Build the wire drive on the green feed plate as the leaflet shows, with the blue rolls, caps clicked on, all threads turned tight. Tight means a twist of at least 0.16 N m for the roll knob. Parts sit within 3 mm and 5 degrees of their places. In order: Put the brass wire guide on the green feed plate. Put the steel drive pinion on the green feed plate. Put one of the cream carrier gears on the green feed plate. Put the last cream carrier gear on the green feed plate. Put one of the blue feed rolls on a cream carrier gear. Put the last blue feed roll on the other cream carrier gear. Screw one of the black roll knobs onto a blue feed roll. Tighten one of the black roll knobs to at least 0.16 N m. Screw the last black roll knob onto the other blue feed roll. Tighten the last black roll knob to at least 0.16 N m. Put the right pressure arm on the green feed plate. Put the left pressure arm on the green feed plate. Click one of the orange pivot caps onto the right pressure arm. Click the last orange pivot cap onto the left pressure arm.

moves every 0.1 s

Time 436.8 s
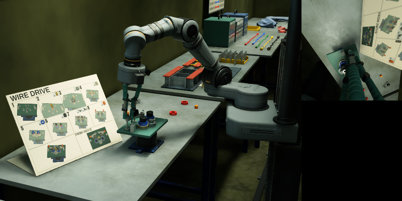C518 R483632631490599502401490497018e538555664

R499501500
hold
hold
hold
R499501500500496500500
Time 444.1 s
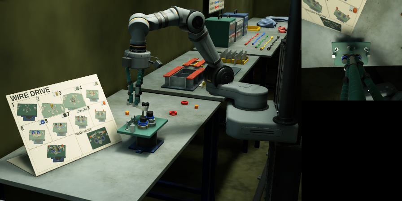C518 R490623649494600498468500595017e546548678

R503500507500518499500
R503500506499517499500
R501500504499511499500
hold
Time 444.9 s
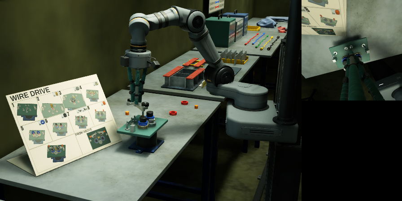C518 R491623652495600499495501600017e547548680

R503500507499519499500
R503500507499519499500
R503500507500518499500
R503500507500518499500
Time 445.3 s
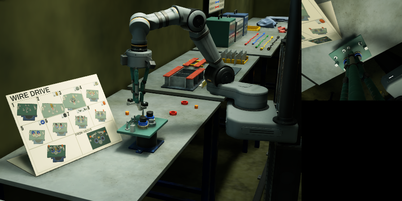C518 R492623655497600499523502597017e548548681

R503501508500519499500
R504501508500519499500
R504501508500518499500
R504500508500518499500
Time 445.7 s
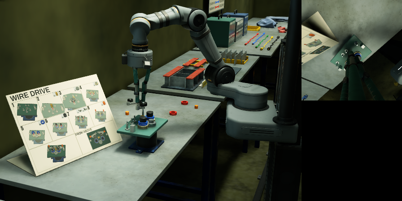C518 R494624658498600500546501589017e549547683

R503501508500519499500
R503501509500519499500
R504502510500519499500
R505503511500518500500
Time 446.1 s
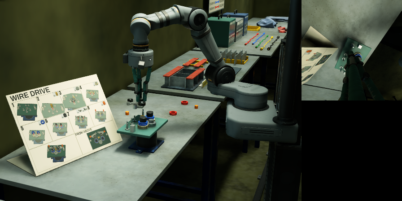C518 R496625662500600500572500569017e550547685

R505504511500516500500
R505505511500514499500
R504508509500509499500e502503507
R503512507500504500500
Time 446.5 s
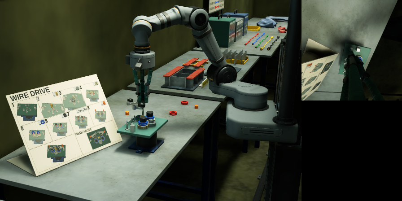C518 R497628666500600500583499556017e551547688

R502511504
R501507501
hold
hold
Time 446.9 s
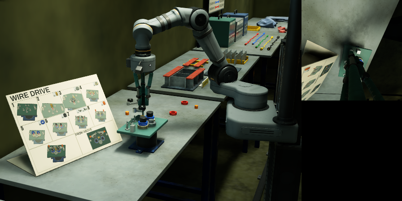C518 R498630667500600500583500555017e552547689

hold
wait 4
R500501499499500501500
R500503498497499502500
R500504498496498503500
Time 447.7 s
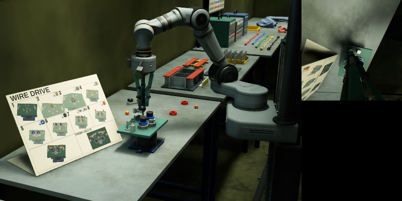C518 R498631666498600498583503556017e552547690

R500505499
R500506500
R500506500
R500506500
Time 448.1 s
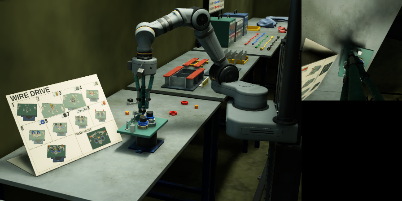C518 R498634666497600496582504557017e553547691

R500506500
R500506500
R500505500
R499500500
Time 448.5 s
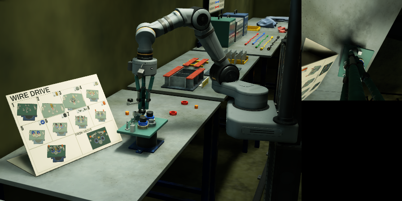C518 R498634666497600496582505557017e553547691

hold
hold
hold
hold
hold
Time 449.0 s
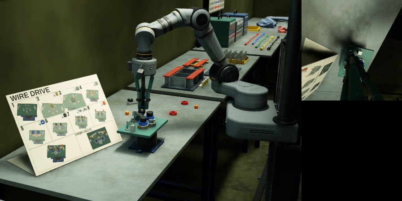C518 R497634666497600496582505557017e553547690

R501501501499500501500
hold
R501502501
hold
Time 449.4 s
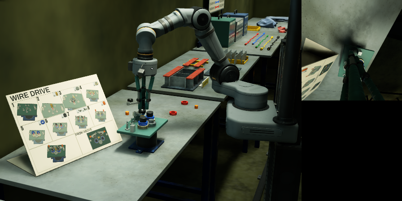C518 R498635667496600495582506557017e554547691

R501501500500499500500
R501501500
R501501501499499500500
R501502501
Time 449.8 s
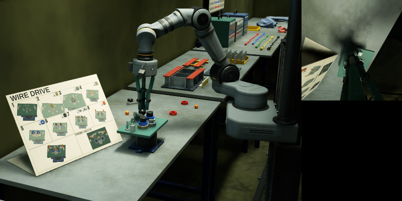C518 R498635667496600495581507558017e554547691

R500502501
R500502500501502500500
R499502500501504500500
R500502499500504500500
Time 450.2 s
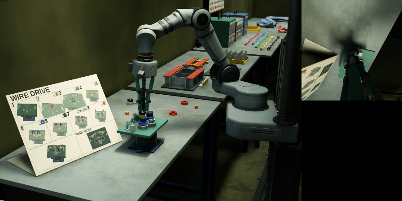C518 R498636667496600495583506556017e554547691

R500502499
R501502499500500500500
R502502500500498500500
R502502501500496500500
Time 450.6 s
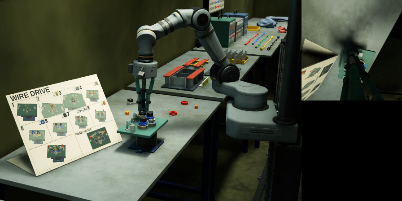C518 R498637666495600496583506555017e554547691

R501501502499495499500
R500502502500495499500
R499502501
R499503500501500500500
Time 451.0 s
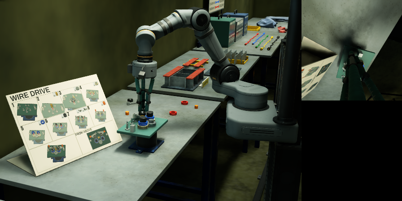C518 R498637667496600495580506560017e553548691

R500502499500503500500
R500502499500505500500
R501502499500506500500
R501502500500505501500
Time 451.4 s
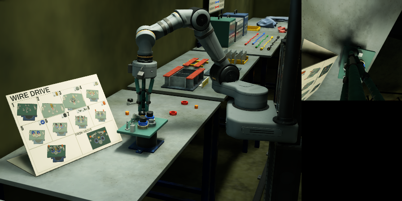C518 R498637666496600495583506555017e553548691

hold
R501502500500500500500
R500503500500498499500
R500504500501497499500
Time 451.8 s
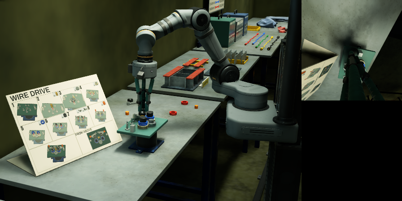C518 R498637666496600495583505556017e553548691

R500505500502498499500
R500506500502499499500
R500500500499500500500
hold
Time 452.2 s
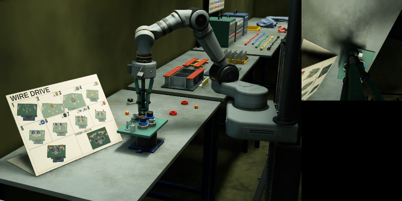C518 R497637666497600496582504556017e552548690

hold
hold
hold
R500501500501500500500
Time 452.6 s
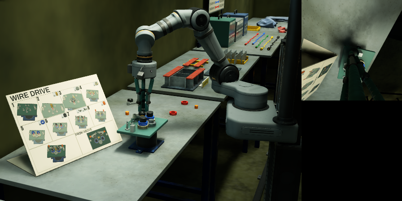C518 R498637666497600496582505556017e553548691

R499503499502500499500
R499505499503500498500
R499507499
R499509500
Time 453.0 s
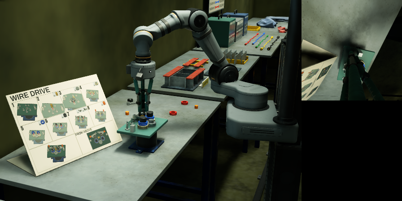C518 R497637666499600499582501557017e550548689

R499512500
R499514500
R499501500500500500500
hold
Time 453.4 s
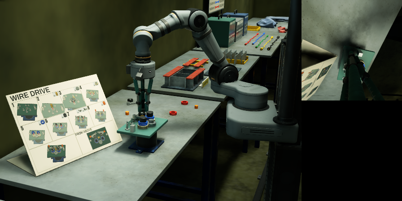C518 R497637666500600499582501557017e550548689

hold
hold
hold
hold
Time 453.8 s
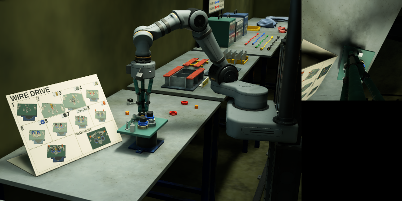C518 R497637666499600499582501557017e551548689

R500500500
hold
hold
hold
R499500500500500500510
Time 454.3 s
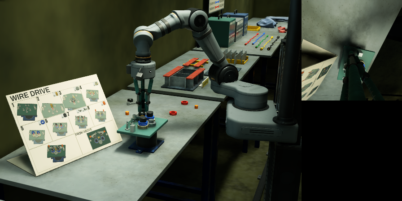C518 R497637666499600499582501557017e551548689

hold
R500501500
R501503500
R501505499
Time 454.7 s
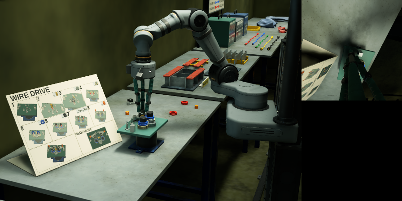C518 R497637666499600498582502557026e551548689

R500500500500500500490
hold
hold
hold
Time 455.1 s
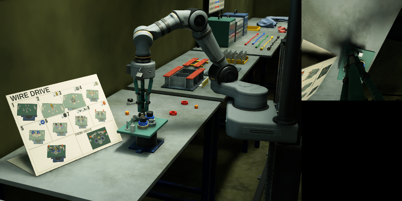C518 R497637666499600499582501557018e551548689

hold
hold
R500499500501502500500
R500499500502507500500
R500499500502512499500
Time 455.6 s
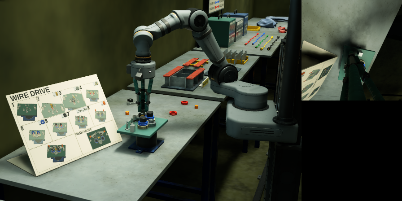C518 R497637666499600500585501553018e551548688

R500499500501516499500
R500499500500519500500
R500499500500520501500
R501500500500519501500
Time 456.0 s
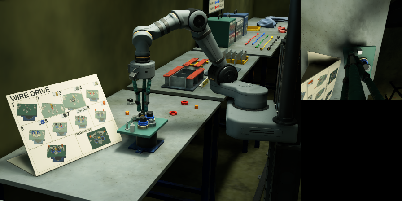C518 R497637666500600501596500529018e550548688

R501500499500519500500
R501501499500517500500
R500503499500509500500
R500505499
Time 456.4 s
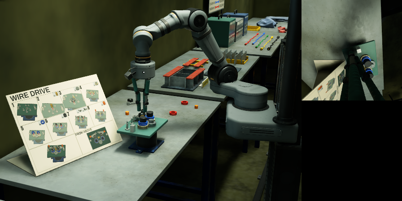C518 R497637666500600501600500506018e550548688

R500506499
R500505499
R500505499
R500505499
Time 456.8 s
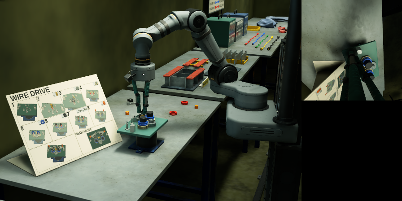C518 R497639666500600501600500507018e550549688

R500507500
R500507500
hold
hold
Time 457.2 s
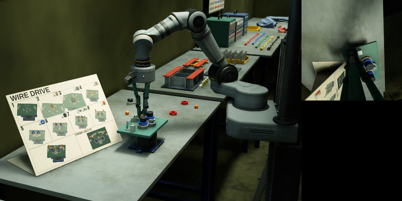C518 R497641666500600501600500507018e549549688

hold
R500500500
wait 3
R500500500500500500507
hold
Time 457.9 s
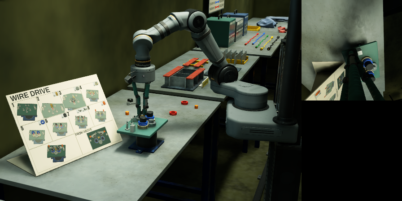C518 R497641666500600501600500507019e549549688

R500501499
hold
R500499500
R500490500
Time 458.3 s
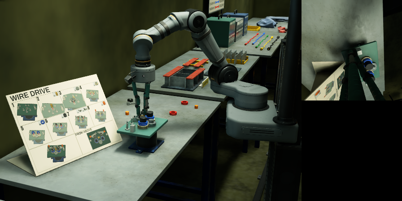C518 R497641666500600501600500507025e549549688

R500480502500500501514
R500473510500497506500
R499473521501494510500
R500481534502491513500
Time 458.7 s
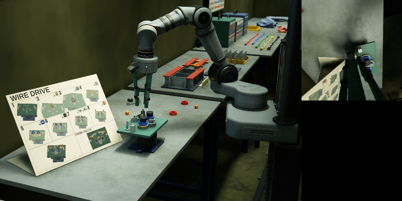C518 R497631670492600501599508511038e557545692

R499491542503488513500
R499497544505487512500
R498499543507486510500
R498501541508485508500
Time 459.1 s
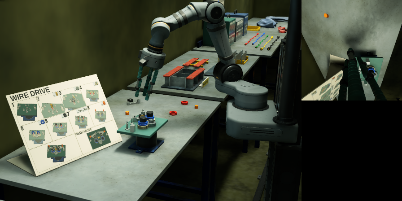C518 R497628689473596504592524531039e571541701

R498502540509485506500
R498503539510484505500
R498503538511484503500
R499504537511485502500
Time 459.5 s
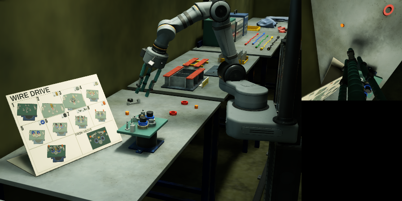C518 R496629704465593510582525552039e577540707

R498504537511485501500
R498504536511484500500
R498505536511484498500
R498506536510485497500
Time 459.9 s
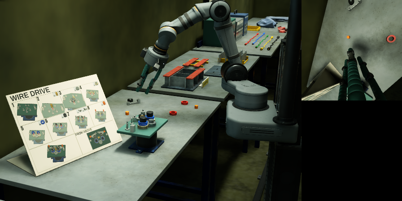C518 R495631722461591517564514575039e578541710

R497506537510485496500
R497506537510484495500
R497506537509484494500
R497507538508484493500
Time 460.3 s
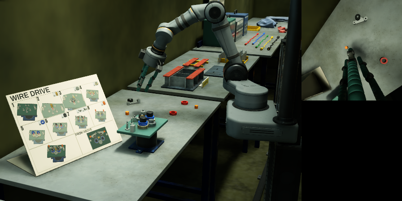C518 R494634736463591520548500588039e574543715

R497508540506484492500
R497509541505484491500
R496509542503484490500
R496510544501484489500
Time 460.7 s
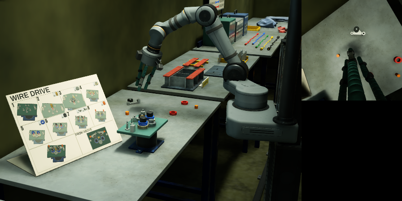C518 R493637753470593519525488596039e566548724

R495512546499485489500
R495515547496487489500
R495517546494488489500
R496519541495491491500
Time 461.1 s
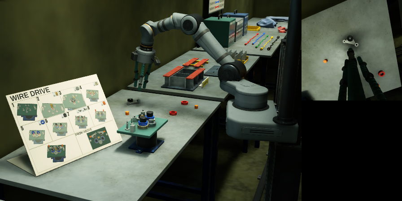C518 R491644775485599508499492600039e551562739

R496521533496495494500
R498521520
R499519509
R499512503
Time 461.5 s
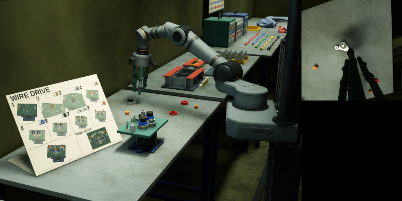C518 R490653785491600503494497600039e543574747

R499506501
hold
hold
hold
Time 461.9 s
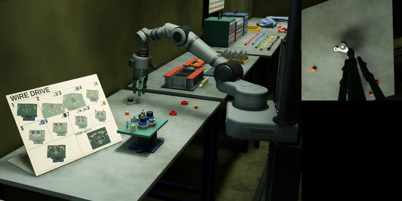C518 R490655785490599504495496600039e543574747

R500500500
hold
hold
R500500500500501499500
R498503498498505495500
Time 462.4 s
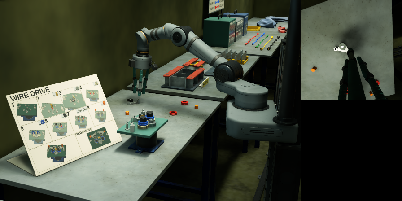C518 R490655785491599504495496600039e543574747

R496505496496512491500
R496506496496529493500
R498503498499545497500
R502499500501553499500
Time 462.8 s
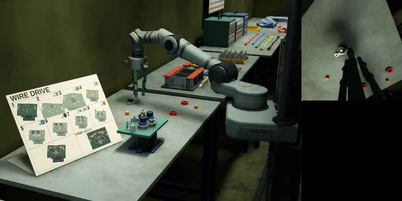C518 R489656784500600500544500590039e535584747

R501499500501554500500
R499501500500554500500e500503501
R499501500500554500500
R500500501501554500500
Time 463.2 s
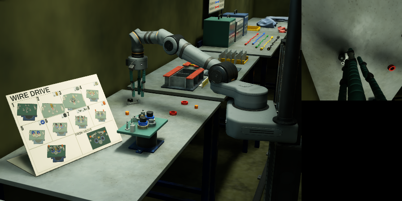C518 R489656784500600500595500530039e534584746

R500499500501554500500
R499500499501553500500
R500500500501550500500e502498500
R500500500501532501500
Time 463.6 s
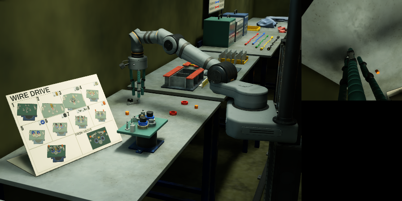C518 R488656784500600500591500457039e534584746

hold
hold
hold
hold
hold
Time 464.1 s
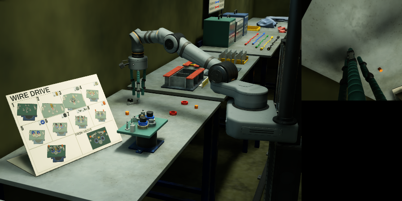C518 R489656784500600501589501454039e535582746

R500505500500500500496
R499511500499499500492
R499514500
R500514501500500500491
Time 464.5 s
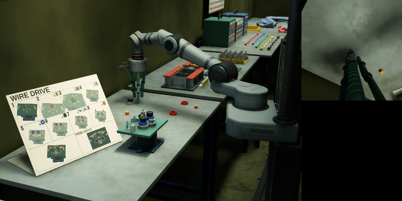C518 R488660784500600500589500455031e534584747

R500511500
R500507500
R500504500
hold
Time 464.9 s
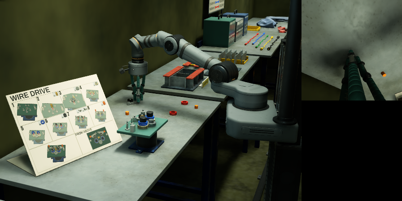C518 R488664784500600500589500455025e534585747

hold
hold
R500500500500499500484
hold
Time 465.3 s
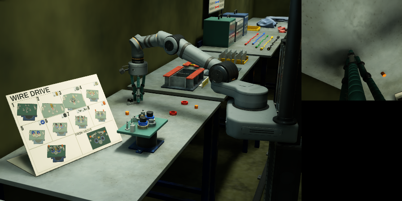C518 R488664784500600500590500455023e534585747

hold
hold
hold
hold
